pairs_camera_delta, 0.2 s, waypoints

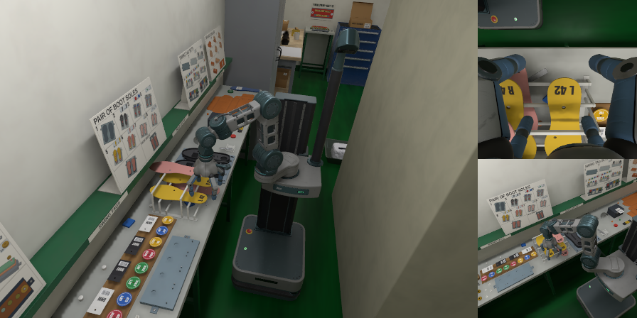R -148 129 1341, -6 82 56, -83 27 -48, 121, tips 0 -70 157, 70 0 157, 0 70 157, -70 0 157. Base. Camera 1855, 5 -82 -56

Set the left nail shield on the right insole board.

position x=+7 y=+24 z=+0 rotation rx=-0.4 ry=-0.1 rz=-0.1 grip=+1 thumb thumb_x=+0 thumb_y=+0 thumb_z=+0 index index_x=+0 index_y=+0 index_z=+0 middle middle_x=+0 middle_y=+0 middle_z=+0 ring ring_x=+0 ring_y=+0 ring_z=+0 | base forward=+0 left=+0 turn_left=+0.0
